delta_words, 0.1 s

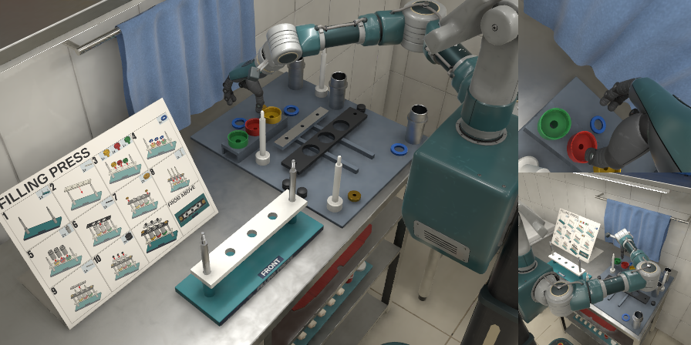R -47 903 1222, 1 100 1, -85 0 52, 65, tips 15 7 124, 24 87 126, 6 87 125, -10 40 66, -21 39 60. Base. Camera 1036, -1 68 73, 100 1 0

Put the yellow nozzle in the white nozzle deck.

R right 36 down 16 away 32 ccw 7 open 1t500500500i500500500m500499499r500500500l500500500 B500500500
